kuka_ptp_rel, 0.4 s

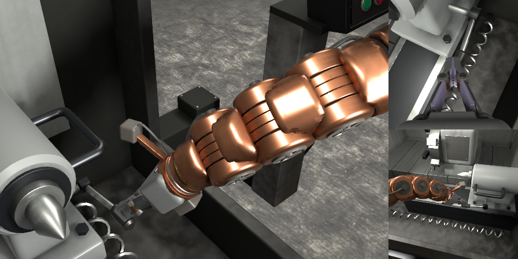R joints -51 18 -11 13 -20 12 59, 482 682 974, 56 40 -73, 47 -87 -12, 0. Torso joints 567. Camera 55 895 1520, 59 -49 -64, -64 -77 -1

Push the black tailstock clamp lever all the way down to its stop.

PTP_REL {A1 -2.24, A2 -2.37, A3 0.44, A4 1.35, A5 3.07, A6 0.78, A7 -1.83}
GRIP(40.0)
